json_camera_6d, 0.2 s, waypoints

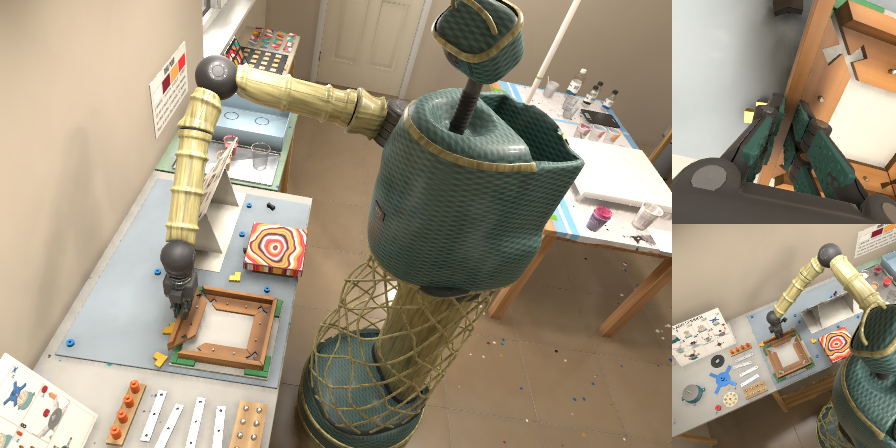R -447 247 1365, -17 71 68, 98 18 7, 11. Base. Camera 2067, 16 -71 -68
{"arm": {"position": [-0.447, 0.247, 1.365], "rotation": [0.073, -0.682, 0.728, 0.982, 0.175, 0.066], "gripper": 0.011}, "base": [0.000, 0.000, 0.000]}

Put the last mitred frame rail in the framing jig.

{"arm": {"position": [-0.432, 0.257, 1.370], "rotation": [0.079, -0.677, 0.732, 0.985, 0.168, 0.049], "gripper": 0.000}, "base": [0.000, 0.000, 0.000]}
